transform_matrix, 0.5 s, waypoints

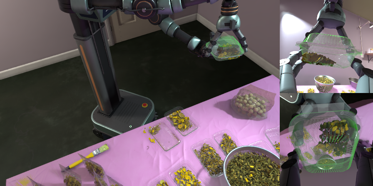R 708 -82 1059, 14 -21 -97, 82 58 0, 126, tips 0 -77 145, 12 77 145, -12 77 145. L 692 -57 1042, 52 -67 53, -82 -57 8, 105, tips 0 65 145, 12 -61 146, -12 -55 147. Camera 805 -894 1613, -40 58 -71, 87 47 -10
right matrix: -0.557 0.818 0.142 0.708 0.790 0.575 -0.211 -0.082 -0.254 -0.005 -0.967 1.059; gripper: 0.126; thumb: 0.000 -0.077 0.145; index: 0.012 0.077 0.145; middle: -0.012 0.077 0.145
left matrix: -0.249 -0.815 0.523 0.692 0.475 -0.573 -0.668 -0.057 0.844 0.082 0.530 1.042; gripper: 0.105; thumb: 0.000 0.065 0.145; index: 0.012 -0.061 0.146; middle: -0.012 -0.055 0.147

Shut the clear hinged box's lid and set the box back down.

right matrix: -0.558 0.818 0.142 0.708 0.790 0.575 -0.211 -0.083 -0.254 -0.006 -0.967 1.059; gripper: 0.119; thumb: 0.000 -0.067 0.148; index: 0.012 0.067 0.149; middle: -0.012 0.068 0.148
left matrix: -0.250 -0.815 0.523 0.692 0.475 -0.574 -0.667 -0.057 0.844 0.082 0.531 1.042; gripper: 0.090; thumb: 0.000 0.054 0.146; index: 0.012 -0.052 0.147; middle: -0.012 -0.049 0.147
